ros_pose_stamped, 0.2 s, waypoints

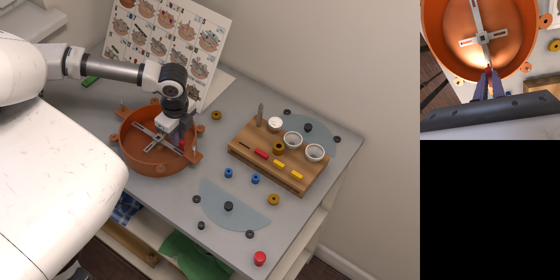R 599 40 915, 0 -1 -100, 100 -2 0, 11. Base. Camera 10 -496 1949, 49 36 -80, 59 -80 1
pose: {position: {x: 0.5989, y: 0.0396, z: 0.9154}, orientation: {x: 0.712, y: 0.702, z: -0.003, w: 0.004}}
gripper: {position: 0.0108}
base: {forward: 0.0000, left: 0.0000, turn_left: 0.000}

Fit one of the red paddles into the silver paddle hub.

pose: {position: {x: 0.5993, y: 0.0393, z: 0.9093}, orientation: {x: 0.712, y: 0.702, z: -0.003, w: 0.004}}
gripper: {position: 0.0000}
